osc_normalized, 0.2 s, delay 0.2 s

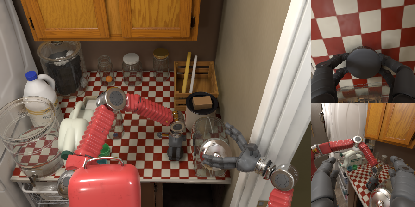R 480 -9 449, -21 98 -7, 97 21 15, 126, tips 18 -74 147, 18 74 147, -18 74 147, -18 -74 147. L 565 288 18, 0 0 -100, 76 65 0, 64, tips 19 41 146, 18 -39 146, -18 -39 146, -18 42 146. Camera -110 -407 1343, 44 55 -71, 77 -64 -2

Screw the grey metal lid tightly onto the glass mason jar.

[0.000, 0.000, 0.000, 0.000, 0.000, 0.000, -1.00, 0.000, 0.000, 0.000, 0.000, 0.000, 0.000, 0.000, 0.000, 0.000, 0.000, 0.000, 0.000, -0.095, -0.007, 0.171, 0.000, 0.000, 0.120, 0.21, 0.000, 0.000, 0.000, 0.000, 0.000, 0.000, 0.000, 0.000, 0.000, 0.000, 0.000, 0.000]
